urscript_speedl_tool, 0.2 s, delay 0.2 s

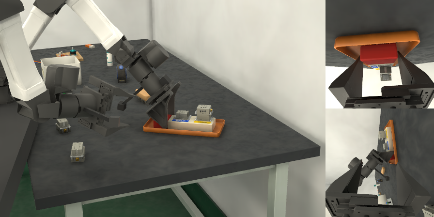R -98 416 1154, 66 25 71, -26 96 -10, 75. L -2 541 1395, 63 75 -19, 27 2 96, 75. Camera 559, -1 34 94, 100 3 0

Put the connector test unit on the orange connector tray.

speedl(in_tool([0.000, 0.000, 0.000, 0.00, 0.00, 0.00]), a=5) # right
rq_move(0) # right
speedl(in_tool([-0.114, -0.006, -0.184, -0.02, -0.13, 0.04]), a=5) # left
rq_move(1) # left
